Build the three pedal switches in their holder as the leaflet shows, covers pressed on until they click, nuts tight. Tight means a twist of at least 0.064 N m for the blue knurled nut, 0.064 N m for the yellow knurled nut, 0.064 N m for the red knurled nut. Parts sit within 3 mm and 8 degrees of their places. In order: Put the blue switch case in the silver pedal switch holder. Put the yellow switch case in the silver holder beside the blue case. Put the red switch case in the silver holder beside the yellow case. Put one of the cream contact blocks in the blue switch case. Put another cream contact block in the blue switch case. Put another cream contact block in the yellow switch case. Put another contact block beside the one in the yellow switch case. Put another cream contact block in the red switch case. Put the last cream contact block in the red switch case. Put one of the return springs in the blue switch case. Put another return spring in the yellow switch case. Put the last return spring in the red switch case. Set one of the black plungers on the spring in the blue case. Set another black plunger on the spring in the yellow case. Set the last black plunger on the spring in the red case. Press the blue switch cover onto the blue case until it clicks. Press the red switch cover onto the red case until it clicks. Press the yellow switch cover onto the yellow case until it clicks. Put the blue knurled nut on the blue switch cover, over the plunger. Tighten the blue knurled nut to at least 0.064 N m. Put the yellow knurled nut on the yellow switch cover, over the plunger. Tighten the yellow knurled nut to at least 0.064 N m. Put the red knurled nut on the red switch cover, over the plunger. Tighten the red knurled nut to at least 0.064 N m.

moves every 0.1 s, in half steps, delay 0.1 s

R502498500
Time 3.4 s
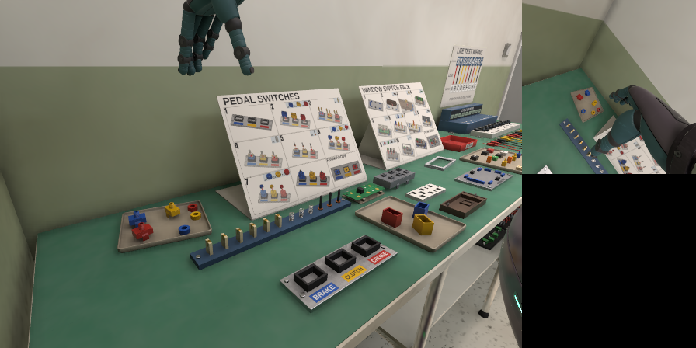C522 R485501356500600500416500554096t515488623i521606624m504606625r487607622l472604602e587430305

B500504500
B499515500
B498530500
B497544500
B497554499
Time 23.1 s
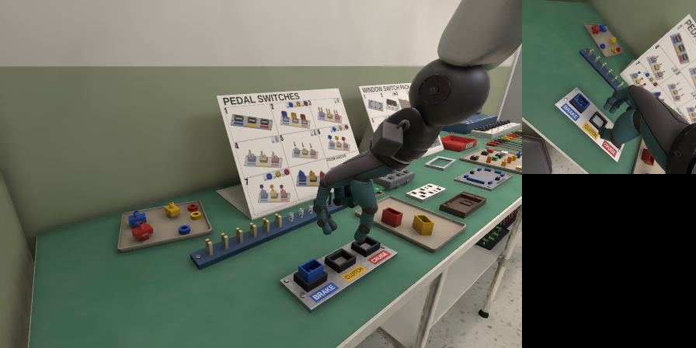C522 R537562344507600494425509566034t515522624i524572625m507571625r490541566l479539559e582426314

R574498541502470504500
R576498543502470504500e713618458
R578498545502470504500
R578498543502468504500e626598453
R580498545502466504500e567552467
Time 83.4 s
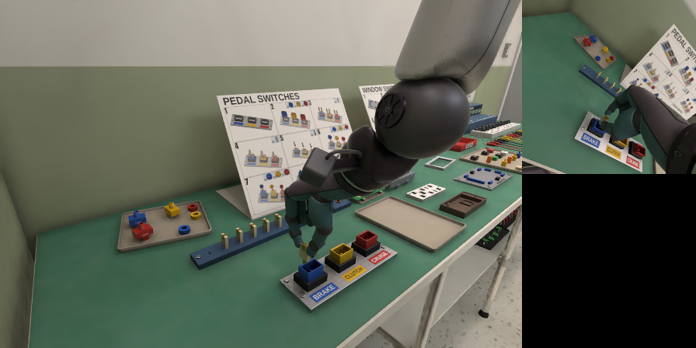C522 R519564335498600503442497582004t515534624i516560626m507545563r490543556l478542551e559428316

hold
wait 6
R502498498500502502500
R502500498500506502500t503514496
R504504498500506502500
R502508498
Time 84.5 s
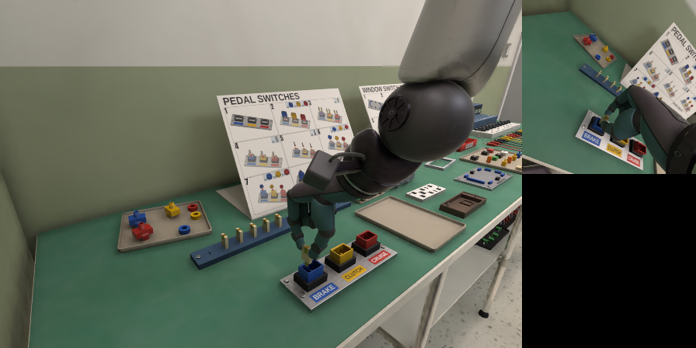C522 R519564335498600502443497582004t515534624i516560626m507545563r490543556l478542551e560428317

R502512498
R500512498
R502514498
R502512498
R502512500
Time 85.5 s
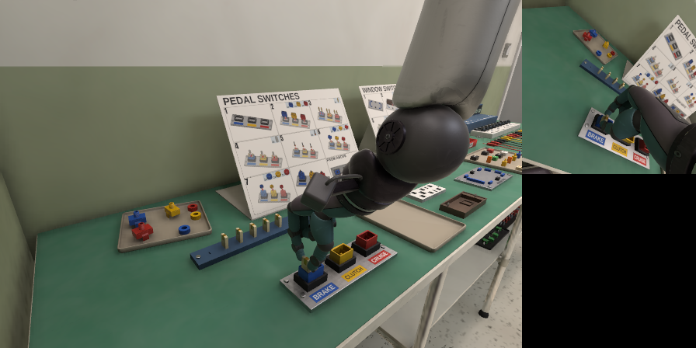C522 R519569334498600502445497583004t516533624i516559626m507545563r490543556l478542551e558434322

R500510498
R502508498
hold
hold
R502500498
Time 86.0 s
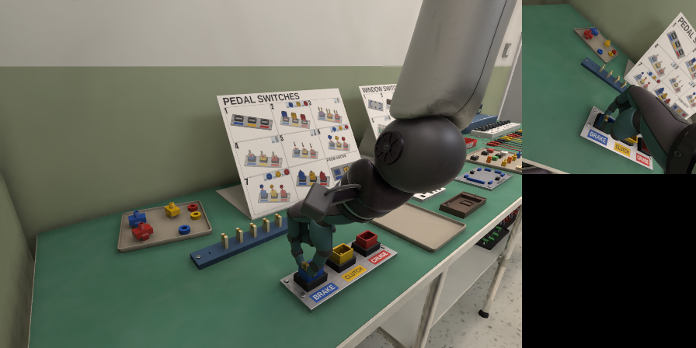C522 R519572334497600503445496583004t516533624i516559626m507545563r490543556l478542551e557436324

Rt500514496
hold
hold
hold
hold
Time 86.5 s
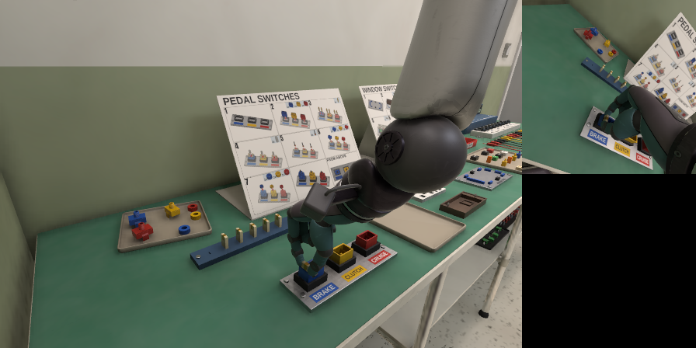C522 R519571334497600503445496583004t515533624i516560626m507545563r490543556l478542551e557436324

Rt502511497i502489497
Rt501504499i501496499
Rt500499500i500501500
R500500500t500497500i500503500
Rt500495500i499505500
Rt500494500i499506500m500499505r500499502l500498504
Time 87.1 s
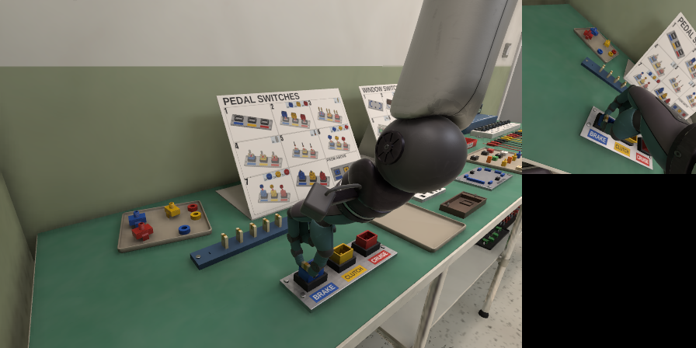C522 R519571334497600502445497583007t515532625i516561626m507545563r490543556l478542551e557436324

Rt500494500m500499504r500498506l500499503
R502498498t500498500i500502500m500499508r500499505l501498506
Rm500500505r500499503l500500503
Rt500501500r500500502l500500503
R502496498t500501500m500500502r500500502l500500502
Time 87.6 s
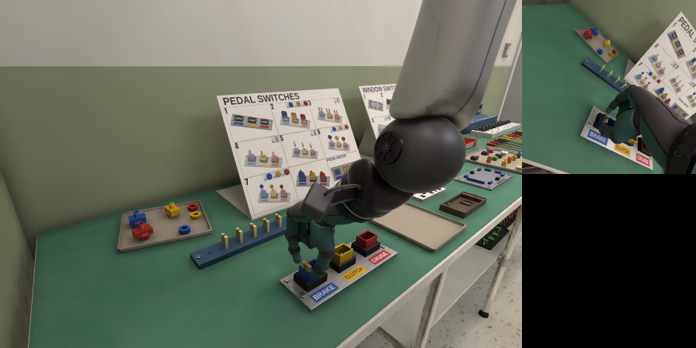C522 R519572334498600502445497583014t515526625i515567626m507544570r490541561l478540556e557436324

R500480500m500500502r500500502
R498462502r500500502
R482450513m500500502r500500502l501500501
R461450524r500500502
R432464545m499500502l500499501
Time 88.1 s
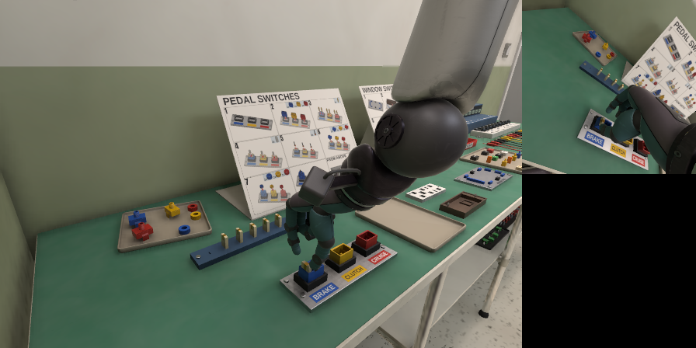C522 R518567335497600503445497583014t515527625i515567626m507544572r490541564l478540558e558431319

R408478562500498500500r500499501l500499501
R393490572
R387496574500496500500
R393504570
R404514562
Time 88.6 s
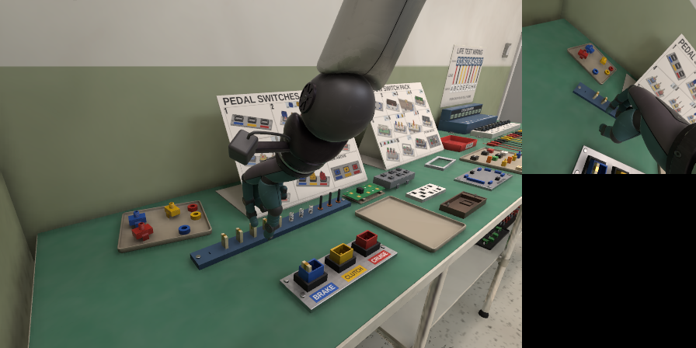C522 R500562348498600502444497583013t515527625i515567626m506544574r490540566l478539560e547429314

R430532545500498500500e445544518
R457546528e461550532
R481554515e478550539
R494552504e487546537
R500536500502500500500e493532526
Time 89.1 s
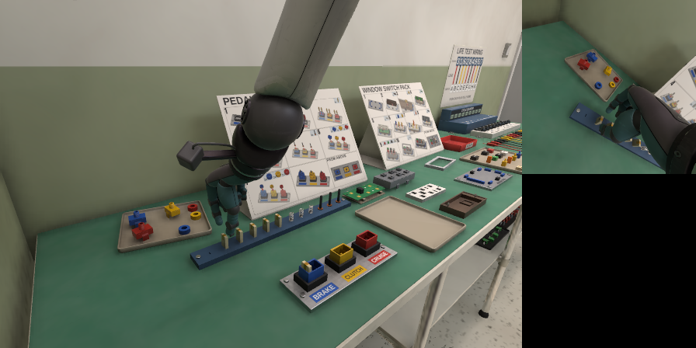C522 R485569357498600502442498582013t515527625i515567626m506544574r490540566l478539560e536438318

hold
hold
hold
hold
Rt500506500i500493500
hold
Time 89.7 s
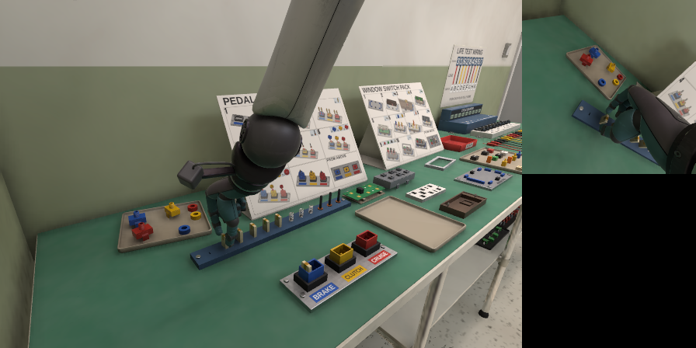C522 R485574357498600502442497582013t515527625i515567626m506544574r490540566l478539560e535442321

Ri500492500
Rt500505500i501492500
Rt500503499i501495498
Rt501508498i502491497m500500498r500500499l500500499
Rt501513496i502487495m501500497r500500497l501500497
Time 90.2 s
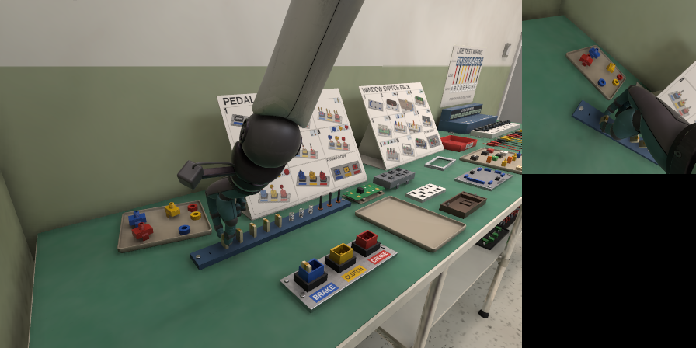C522 R485574358498600502442497582005t515532625i516560627m506544574r490540566l478539560e535442321

Rt502515495i502487495
R502486500t502515495i502486495m500500497r500500497l501501497
R502466500m500500497r500500497l501501497
R512446494t501514496m500500497
R531438485m500500497r500500497l500500498
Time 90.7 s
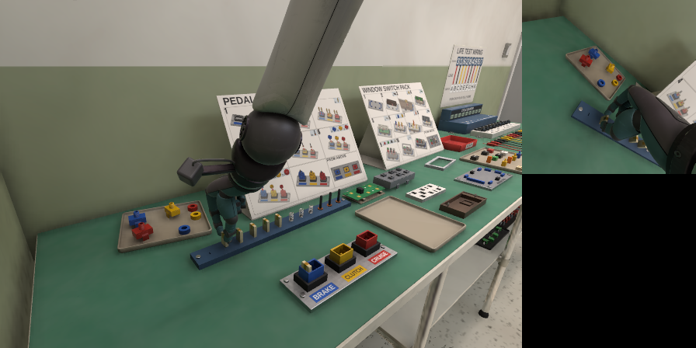C522 R485572358498600502442497582004t515533624i516559626m506544570r490540562l479540556e535440320

R561446470m500500497r500500497l500500498
R590462454
R612478444t502514496m500500497r500501498l500501498
R622490437
R622496439e594482508
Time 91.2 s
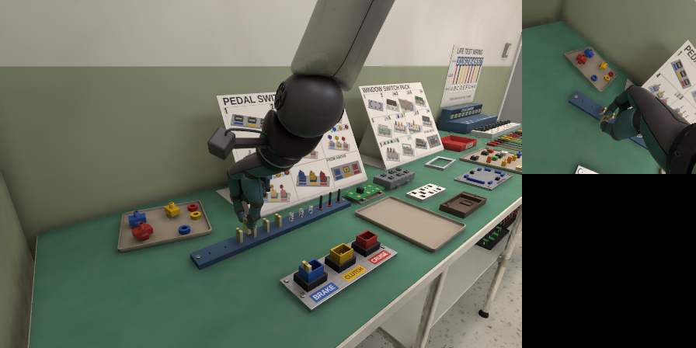C522 R498562351498600503442497582004t515533624i516559626m506544566r490540558l479540553e547429314

R616502441m500501498r499501499l500501499
R598506450
R573512461
R545514474m500500499r500501499
R524510487
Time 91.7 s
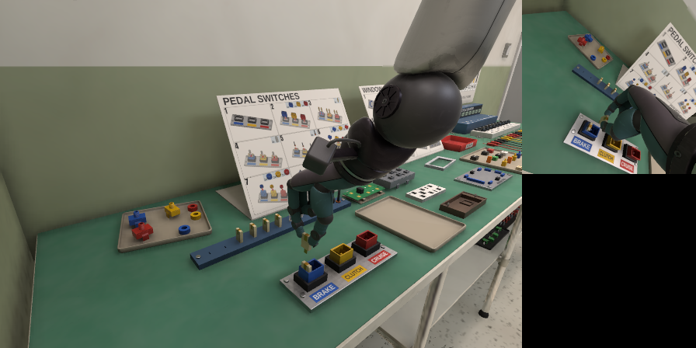C522 R521562339498600503442497582004t515533624i516559626m507545563r490541557l478542551e564427316

hold
R504500498
hold
hold
hold
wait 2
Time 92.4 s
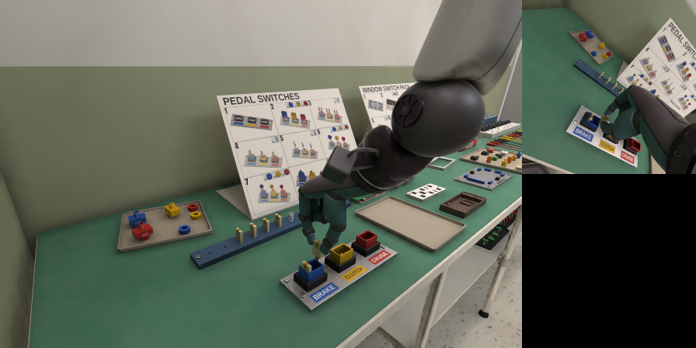C522 R524564338498600502442497582004t515533624i516559626m507545563r490542556l478542551e566428318

hold
R502500500498502500500
R502502500498504502500
R502506502498504502500
R502510500
R500512500
R500512498
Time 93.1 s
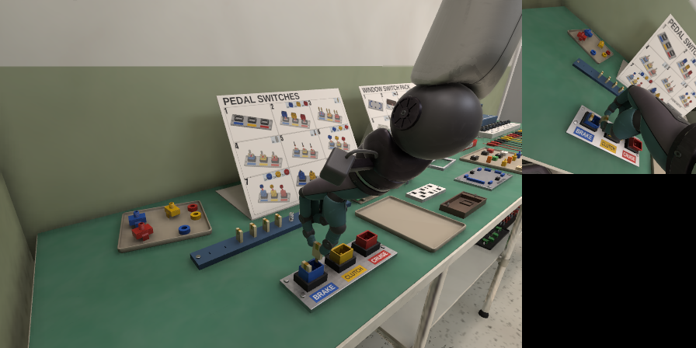C522 R524565338498600501444498583004t515533624i516559626m507545563r490542556l478542551e566429319

R500512498t503514496r500501499
R502512500
R502512500
R502512500
R502512498
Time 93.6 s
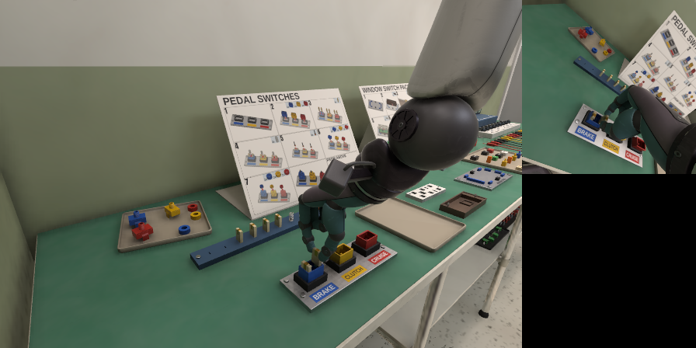C522 R524568338498600501444498583004t516533625i516559626m507545563r490543556l478542551e565432322

R500514498
R500514498
R500514498
R502510498
hold
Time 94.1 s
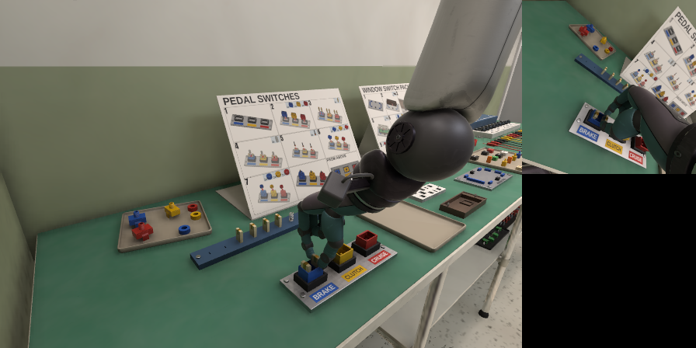C522 R524571338498600501444498583004t516533625i516559626m507545563r490543556l478542551e565435325

hold
hold
Rt501507498i501493498
Rt500499500i500499500
Rt500498500i500502500
Rt500496500i500504500
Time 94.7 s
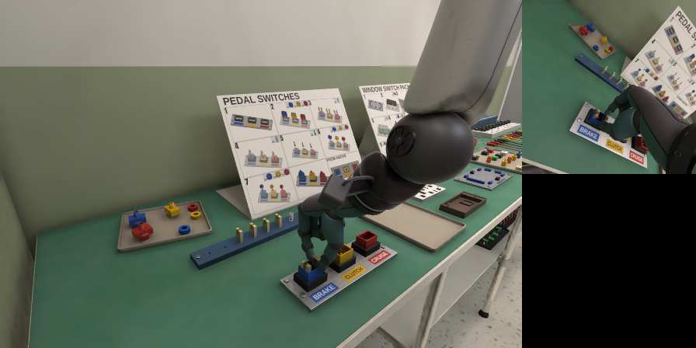C522 R524571338497600501444498583005t516532625i516559626m507545563r490543556l478542551e564436325

Rt500494500i499508500m500500502r500499502l500499501
Ri499508500m500501504r500498506l500499504
Rt499498500m500500505r500499504l500499503
Rt499501500i499501500m500499508r500497504l501499505
R500488500i500498500r500499505l500500503
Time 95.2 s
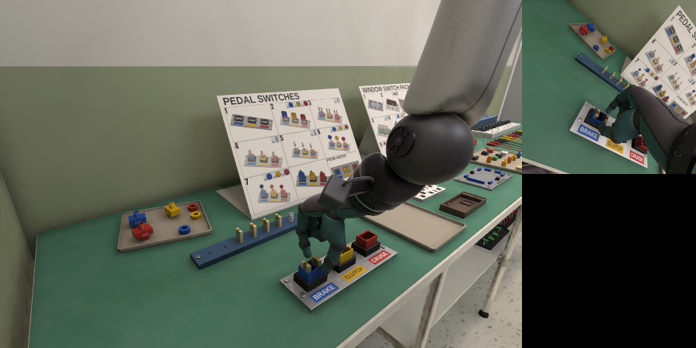C522 R524572338498600501444498583016t516526625i515568626m507545566r490541560l478540554e564436326

R500470500m500499503l500500503
R490454506m500500502l500500502
R475448517r500500502
R449456536r500500501
R424470557m499500502l501500501
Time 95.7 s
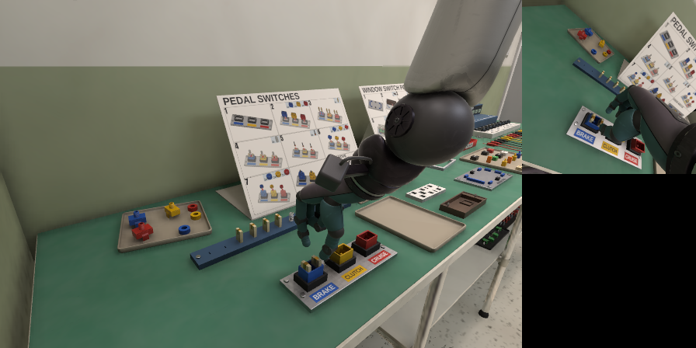C522 R522566339498600501444498583013t515527625i515566626m507544573r490540565l478540558e564430319

R405484572502498500500
R393492578l500499501e430514497
R395502576502498498500l500499501e424524505
R401510572e424532509
R422524557e435540517
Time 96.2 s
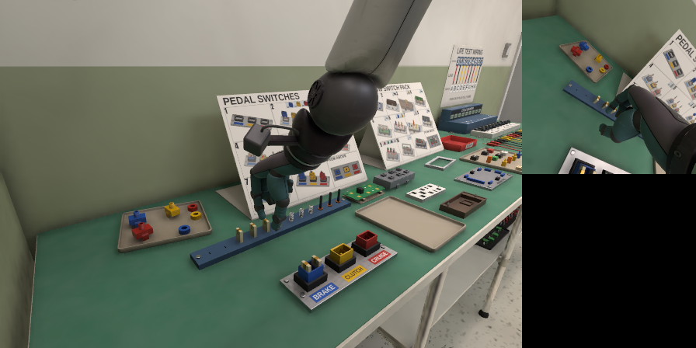C522 R503562354498600502443498582013t515527625i515566626m506544574r490540566l478539559e552430316

R447540538502498500500e453548528
R473550519e471550535
R488554508e483548539
R498544502e491538530
R502526500
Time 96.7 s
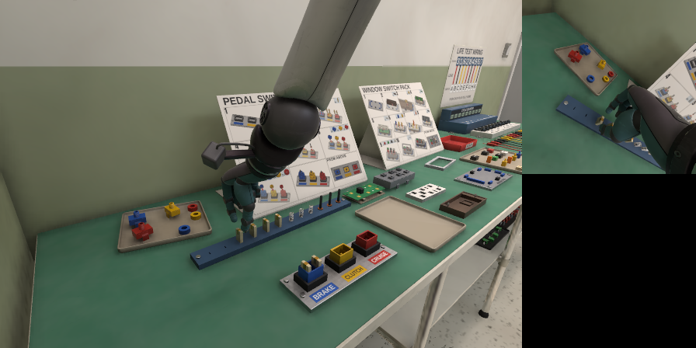C522 R491571362499600502442498582013t515527625i515566626m506544574r490540566l479539560e542439322

hold
hold
hold
Rt500506500i500493500
hold
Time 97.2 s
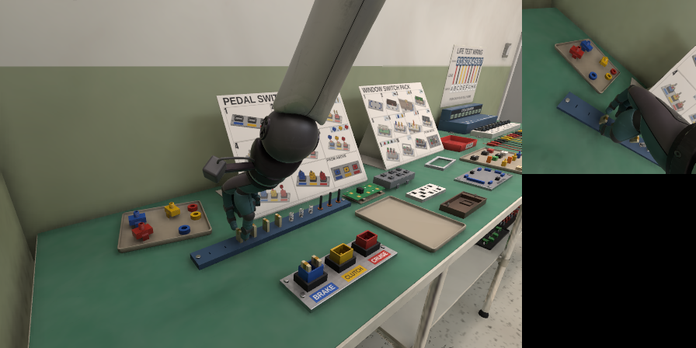C522 R491574362499600502442497582013t515527625i515566626m506544574r490540566l479539560e541442324

Rt500506500i500493500
Rt500506500i501493500
Rt500504498i501494498m500500499
Rt501509497i502490496m500500497r500501498l500500498
Rt501514495i502486494r500500497l501500497
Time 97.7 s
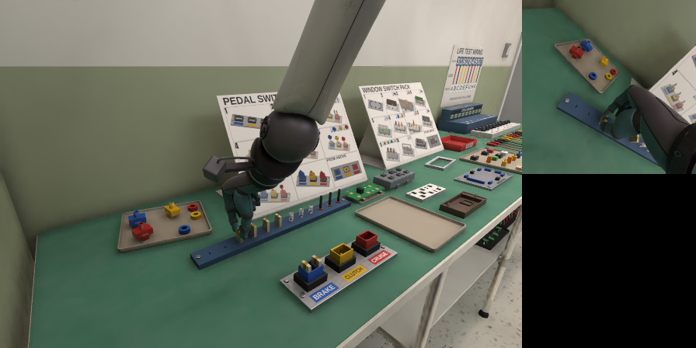C522 R491574362499600502442497582005t515532625i516559626m506544574r490540566l479539560e541442324

Rm500500497
R502496498m500500497r500500497l501501497
R502480498r500500497
R504462498t502514496m500500497l501500498
R514446493m500500497r500500497l500500498
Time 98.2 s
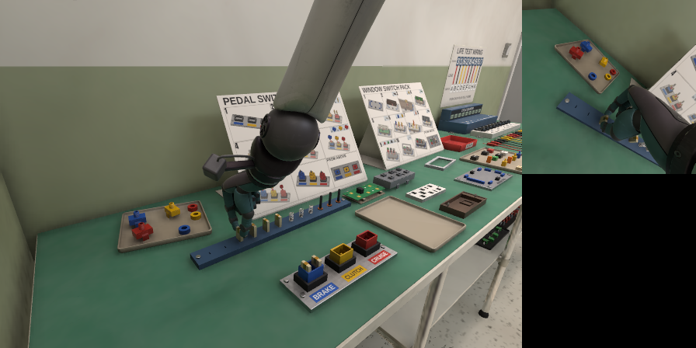C522 R492572362499600502442497582004t515532624i516558625m506544570r490540561l479540555e541441324

R530442487
R557450478m500500497r500501497l500500498
R583464467
R605480460m500500497l500501498
R612490454
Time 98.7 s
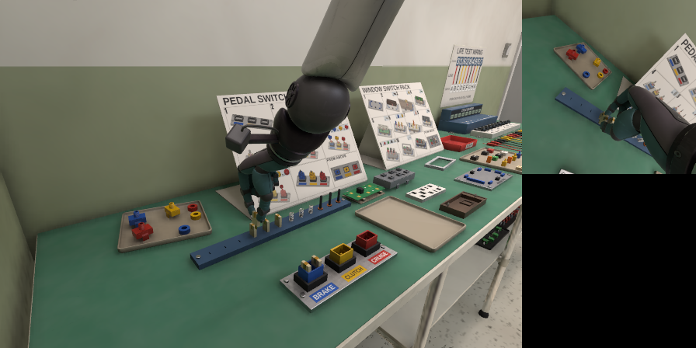C522 R502562358499600503442497582004t515532625i516558625m506545566r491541558l479540553e549432318

R614496451m500500497r499501499
R614500451
R606502456l500501499
R595504460r500501499e588498499
R573508469
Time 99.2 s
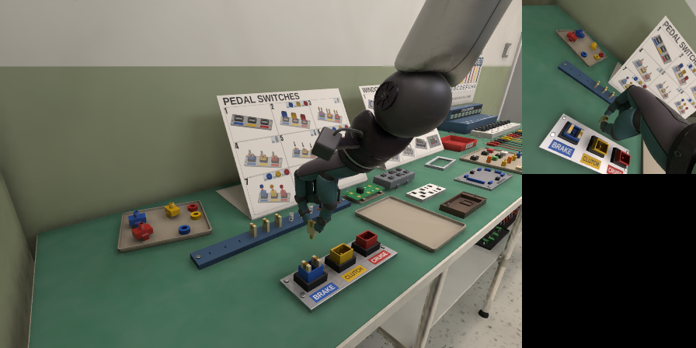C522 R526562349499600503442497582004t515532625i516558625m506545563r490542557l478541551e569428317

R551514478
R528512487
hold
hold
hold
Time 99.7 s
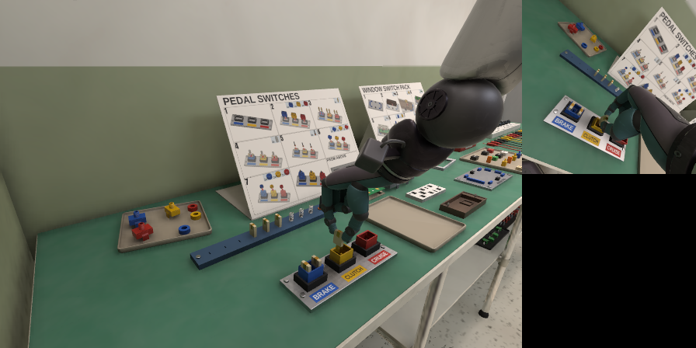C522 R534564345498600502442497582004t515532625i516558625m506545563r490542556l478542551e579429318

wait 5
R502500500
R502502500500502502500
R502506498
R500510498t503515495i502488496r500501500
R500512498
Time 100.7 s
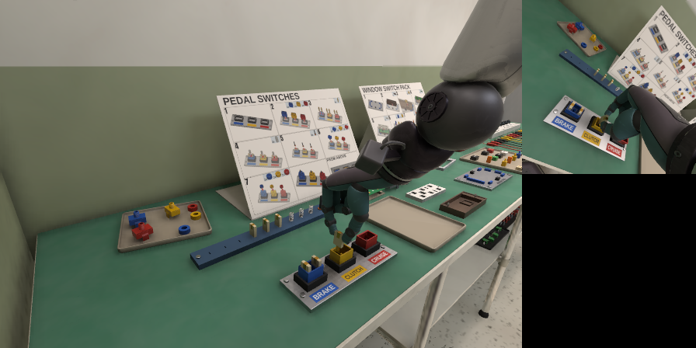C522 R534565345498600502443497582004t515532625i516558625m506545563r490542556l478542551e580430319

R500512500
R502512500
R502512498
R502512498t501513496
R500512498
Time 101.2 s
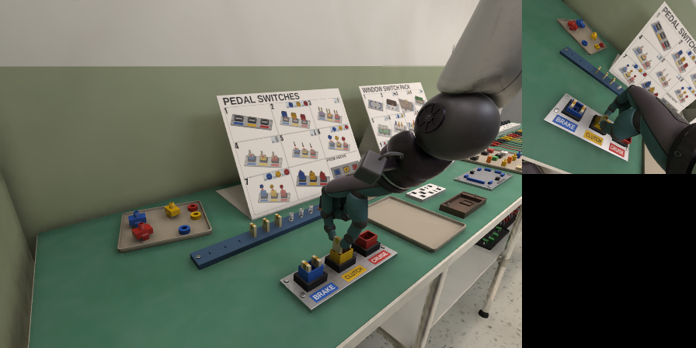C522 R534567345498600502443497582004t516533624i516559626m506545563r490543556l478542551e579432322

R500514498
R500514498
R500512498
R500512498
R500510498
